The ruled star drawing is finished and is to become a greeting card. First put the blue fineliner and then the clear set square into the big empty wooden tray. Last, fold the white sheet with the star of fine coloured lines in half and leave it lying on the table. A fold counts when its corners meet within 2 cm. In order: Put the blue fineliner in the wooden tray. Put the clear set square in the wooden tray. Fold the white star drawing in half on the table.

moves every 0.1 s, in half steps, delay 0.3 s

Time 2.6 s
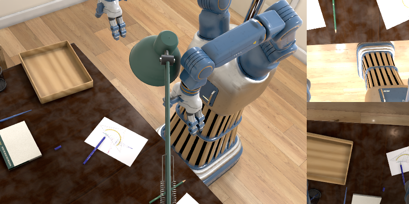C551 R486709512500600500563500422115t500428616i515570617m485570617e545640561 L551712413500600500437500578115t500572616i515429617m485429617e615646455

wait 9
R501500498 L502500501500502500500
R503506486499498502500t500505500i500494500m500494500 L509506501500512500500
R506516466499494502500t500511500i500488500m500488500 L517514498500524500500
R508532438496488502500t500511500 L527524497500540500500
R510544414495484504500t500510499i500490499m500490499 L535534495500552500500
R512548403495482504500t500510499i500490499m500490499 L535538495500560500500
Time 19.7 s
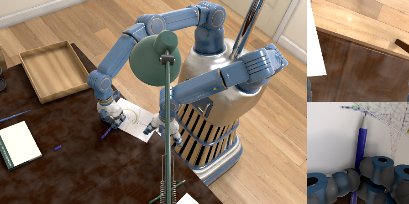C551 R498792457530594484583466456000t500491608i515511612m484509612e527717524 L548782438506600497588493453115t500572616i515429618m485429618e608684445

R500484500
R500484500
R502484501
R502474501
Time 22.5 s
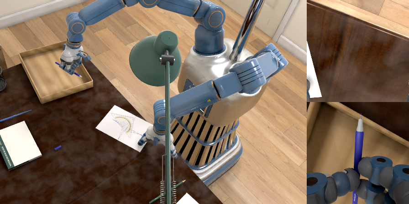C551 R445774513488597481438478424000t500490609i515510611m484509612e521697551 L543790428505600497588494453115t500572616i516429617m485429617e604693442

R478544522502518501500 Li498503501
R492546507 Lm500502501
R499542502
R500534500
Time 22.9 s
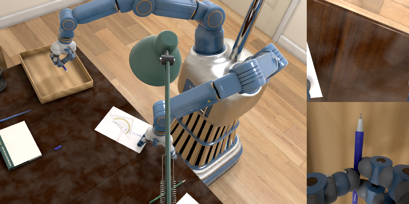C551 R434780525483598489416480449000t500490609i515510611m484509612e516711551 L543790428505600497588494453115t500572616i515429617m484429617e604694441

R501528498 Li499502501
R501518498500502500500 L501504498
R502510501 Lm501502501
R502506501
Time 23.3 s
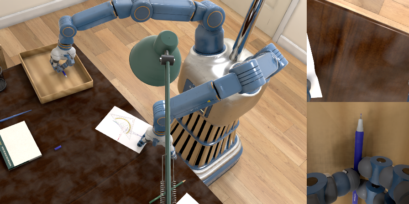C551 R434788525483598489416480450000t500490609i515510611m484509612e515715551 L543790428505600497588494454115t500572616i515430617m484430617e604694441

Li500502501
Lm501501501
hold
hold
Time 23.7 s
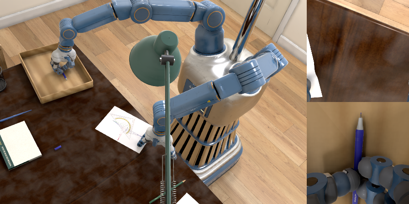C551 R434790526483598489416480451000t500491608i515510611m484509612e515716551 L543790428505600497588494454115t500572616i515430617m485430617e604694441

hold
hold
Li499501500
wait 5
Lm500500499
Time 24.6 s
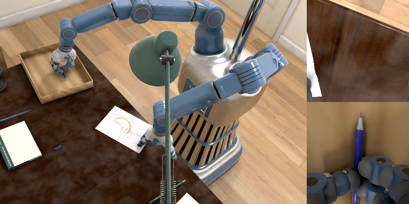C551 R434790525483598489416480450000t500491608i515510611m484509612e515716551 L543790427505600497588494454115t500572616i515430617m485430618e604694441

hold
hold
Li500500501
hold
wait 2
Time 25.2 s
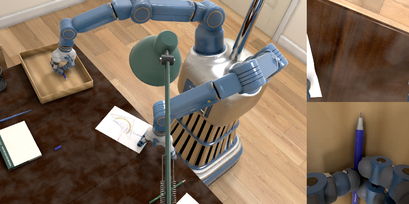C551 R434790525483598489416480450000t500491608i515510611m484509612e515716551 L543790427505600497588494454115t500572616i515430617m485429617e604694441

Li500501500
hold
hold
hold
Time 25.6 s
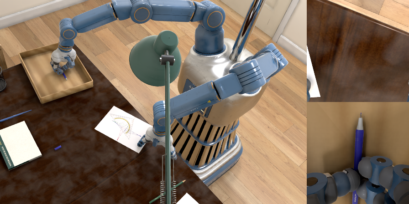C551 R434790525483598489416480450000t500491608i515510611m484509612e515716551 L543790427505600497588494454115t500572616i515429618m485430617e604694441

hold
Li501502501m500500501
hold
hold
Li501503501m499500500
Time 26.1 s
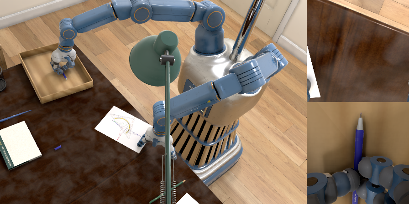C551 R434790525483598489416480450000t500491608i515510611m484509612e515716551 L543790427505600497588494454115t500572616i515428617m485430617e604694441

Rt500502498m500495496
hold
hold
hold
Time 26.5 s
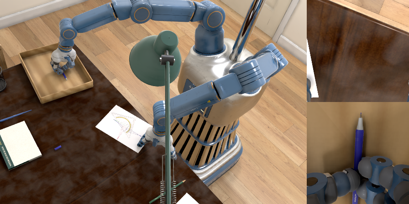C551 R434790525483598489416480450000t500491608i515510611m484509612e515716551 L543790427505600497589494454115t500572616i515429617m485430618e604694441

Rm500496498
Rt500501499i500499499m500499499
Rt500499500i500501500m500501500
Ri500503499
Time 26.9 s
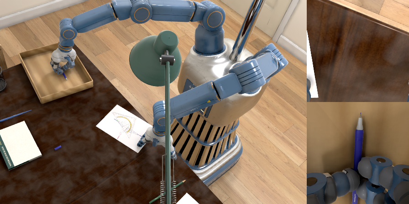C551 R434790525483598489416480450000t500490608i515509611m484509612e515716551 L543790427505600497588494454115t500572616i515429617m485429617e604694441

Rt500498500i500504500m500503499
Rt500497500i500504498m500504498
Rt500493500i500507499m500507498
Rt500488500i500512500m500512499
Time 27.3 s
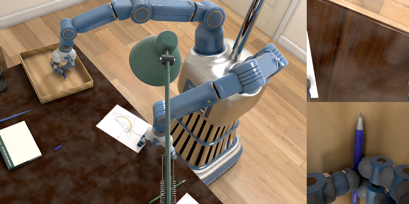C551 R434790525483598489416480450000t500489608i515511610m484509612e515716551 L543790427505600497588494454115t500572616i515429617m485429617e604694441

Rt500485500i500515500m500515499 Li501503502
Rt500482500i500515500m500520501
Rt500483502i500519504m500517502
Rt500480505i500522508m500519505
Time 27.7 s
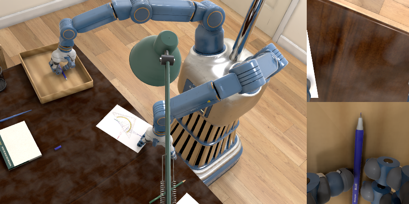C551 R434790525483598489416480450017t500480608i515520609m484518610e515716551 L543790427505600497588494454115t500572616i515429617m485429617e604694441

Rt500480507i500518507m500516506 Lm499500500
Rt500481507i500510504
Rt500481505i500506501m500508503 Li501503501
Rt500480504i500503501m500505502
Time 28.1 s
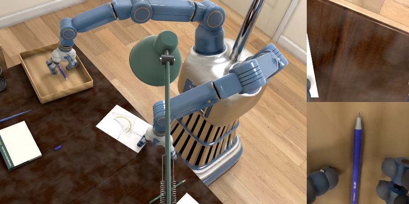C551 R434789525482598489416479450048t500466610i515538615m484535613e515716551 L543790427505600497588494454115t500572616i515430618m485429617e604694441

R503518502t500480502
Rt500480501
Rt500481499
hold
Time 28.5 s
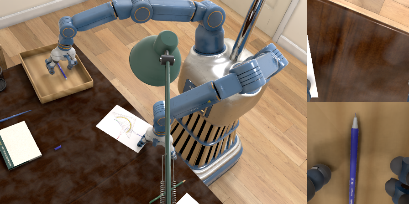C551 R433787525482598490416479450068t500455616i515546617m484546617e515716550 L543790427505600497589494454115t500572616i515429617m484429617e604694441

Lm500500501
R502524504
R502518504t500489499
R501492503t500491499
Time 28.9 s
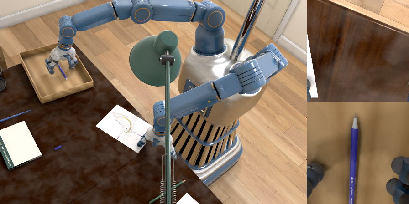C551 R434787525483598490416480450076t500449617i515547617m484546617e515716550 L543790427505600497589494454115t500572616i515429617m484429617e604694441

R500462500t500494499
R509438492498498503500t500505500 Li501503501m500500499
R526436483500496500500t500511500 Lm500499499
R550456469504494498500t500511500 Lm500501500
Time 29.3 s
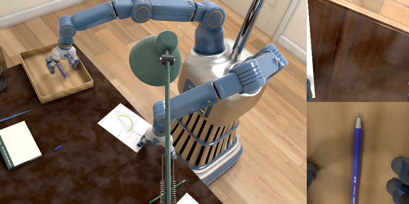C551 R434783525484598490415481450085t500439616i515547617m484546617e516713551 L543790427505600497589494454115t500572616i515430618m485429618e604694441

R573478454505490496500t500508500
R586490443505490496500
R591494442506490494500
R594496441505488491500 Li501502501
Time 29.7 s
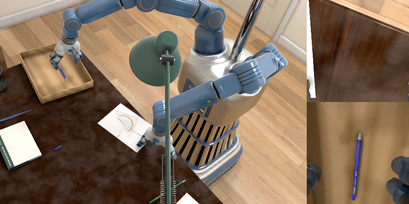C551 R442774520485598491417482447076t500449616i515547617m484546617e520700550 L543790428505600497589494454115t500572616i515430617m485429617e604694441

R594498441505488491500t500501500 Lm500502501
R592498440506488494500
R591496442506488494500
R591496442505488491500 Lm500503501
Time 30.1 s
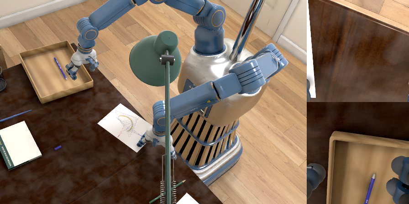C551 R462773507490599493422488439073t500451616i515547617m484546617e528686545 L543790427505600497589494454115t500572616i515430617m485429617e604694441

R592496440505488491500
R595496439506488494500
R599494437506488494500
R597494436507488492500
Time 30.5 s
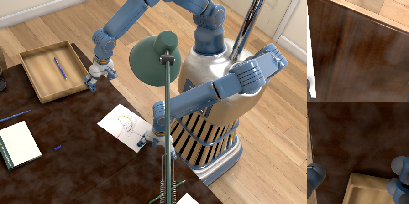C551 R485772492496600497428495431073t500452616i515547617m484546617e538678536 L543790427505600497589494454115t500572616i515430617m485429617e604694441

R594498441507488492500 Li500501501
R584502447504490493500
R574508452503492495500
R551514467502494497500
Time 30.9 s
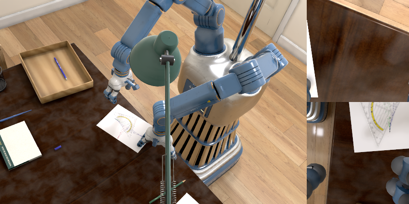C551 R504771480500600501434501425073t500452616i515547617m484546617e544675530 L543790427505600497589494454115t500572616i516430617m485430617e604694441

R526516483501496498500
R510512494501498498500 Li500501500
hold
L502504501m500501500
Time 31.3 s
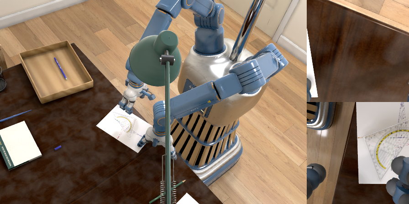C551 R518774470503600503438505421073t500452616i515547617m484546617e550676523 L543790427505600497588494454115t500572616i515430618m485430617e604694441

hold
hold
Rt500498501i500502501m500503501 Lm500500501
Rt500490503i500509502m500510502
Rt500484502i500517501m500518501
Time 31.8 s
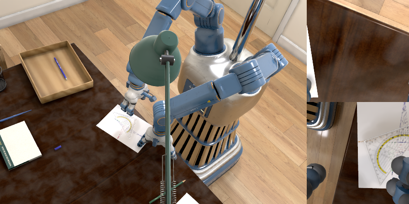C551 R519774470504600504439505421073t500452616i515547617m484546617e550676523 L543790428505600497588494454115t500572616i515430617m485430617e604694441

Rt500480499i500518500m500518500
Ri500517498m500516498 Lm500501500
hold
Rt500495498 Lm500500499
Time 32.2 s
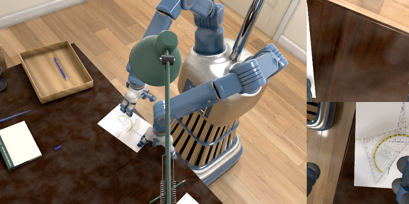C551 R519774470504600504439505421094t500441619i515557619m484558619e550676523 L543790427505600497589494454115t500572616i515429617m485430618e604694441

hold
R500500500
Li501501500
hold
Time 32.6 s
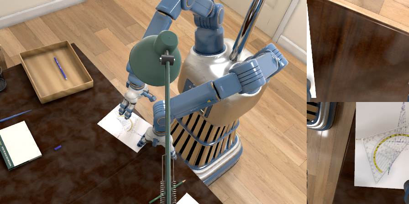C551 R519774470504600504439505421115t500429616i515570617m484570618e550676523 L543790428505600497588494454115t500572616i515430617m485429617e604694441

hold
hold
Lm500501501
hold
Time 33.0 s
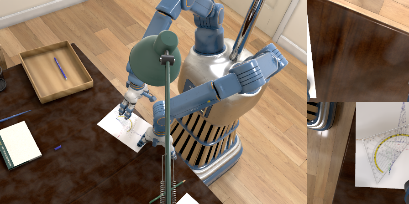C551 R519774470504600504439505421115t500428615i515571617m484570617e550676523 L543790428505600497588494454115t500572616i515429617m485429617e604694441

hold
hold
Li500501501
Lm501501501
hold
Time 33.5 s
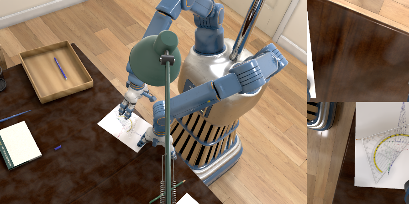C551 R519774470504600504439505421115t500428615i515571617m484570617e550676523 L543790427505600497589494454115t500572616i515429617m485429617e604694441

Li500501501
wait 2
Li500501501
Lm500501500
hold
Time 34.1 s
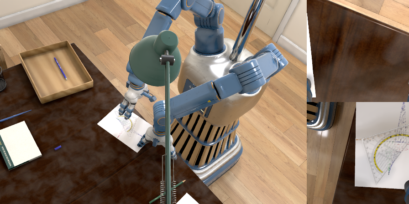C551 R519774470504600504439505421115t500428615i515571617m484570617e550676523 L543790427505600497589494454115t500572616i515429618m485430618e604694441

Li500501500m500501499
Li500499499
hold
Li500501500
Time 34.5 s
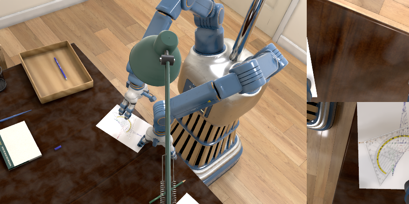C551 R519774470504600504439505421115t500428615i515571617m484570617e550676523 L543790427505600497588494454115t500572616i515430618m485430618e604694441

hold
Lm501500500
hold
Li500502501m500499501
hold
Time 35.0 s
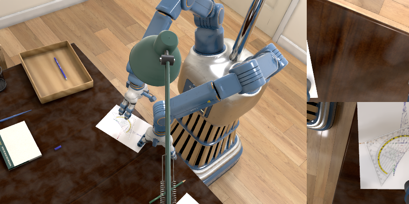C551 R519774470504600504439505421115t500428615i515571617m484570617e550676523 L543790428505600497588494454115t500572616i515429617m485430617e604694441

Li500503501
hold
Lm500501500
hold
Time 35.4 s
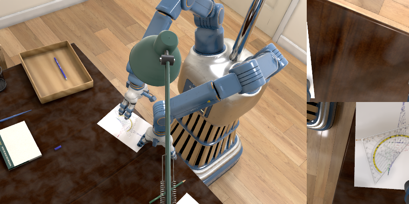C551 R519774470504600504439505421115t500428615i515571617m484570617e550676523 L543790427505600497588494454115t500572616i515429617m485429617e604694441

hold
hold
hold
hold
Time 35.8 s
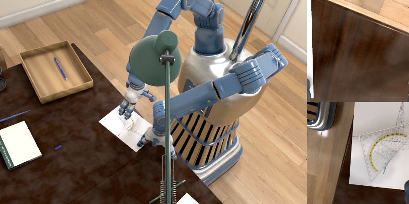C551 R519774470504600504439505421115t500428615i515571617m484570617e550676523 L543790428505600497588494454115t500572616i515430617m485429617e604694441

hold
Lm500502501
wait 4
Lm500502501
Li501502501
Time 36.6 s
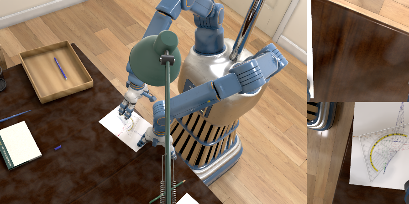C551 R519774470504600504439505421115t500428615i515571617m484570617e550676523 L543790428505600497588494454115t500572616i515430617m485429617e604694441

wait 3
Lm500503501
hold
Li500501501
hold
